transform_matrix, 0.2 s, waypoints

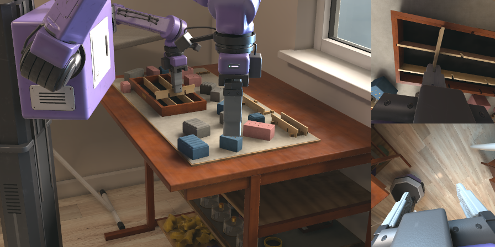R 476 -489 319, 0 0 -100, 0 -100 0, 94. L 286 415 69, 5 2 -100, -46 89 0, 3. Base. Camera 476 -1411 679, -8 92 -37, 100 9 -1
right matrix: 1.000 0.002 -0.002 0.476 0.002 -1.000 -0.003 -0.489 -0.002 0.003 -1.000 0.319; gripper: 0.094
left matrix: -0.884 -0.465 0.047 0.286 -0.464 0.885 0.023 0.415 -0.053 -0.001 -0.999 0.069; gripper: 0.003
base: 0.000 0.000 0.000

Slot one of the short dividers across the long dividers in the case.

right matrix: 1.000 0.002 -0.002 0.477 0.002 -1.000 -0.003 -0.489 -0.002 0.003 -1.000 0.319
left matrix: -0.884 -0.465 0.040 0.285 -0.465 0.885 0.018 0.414 -0.044 -0.003 -0.999 0.063; gripper: 0.000
